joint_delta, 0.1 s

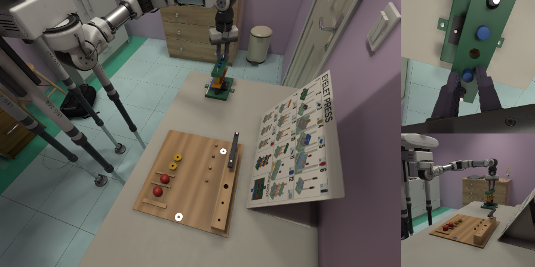R joints -74 100 87 88 80 94 49, 725 278 162, 0 0 -100, -89 -45 0, 22. Torso joints 609. Base. Camera 851 -489 639, -19 56 -81, 97 26 -5

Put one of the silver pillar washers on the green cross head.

R501510492496491509500500
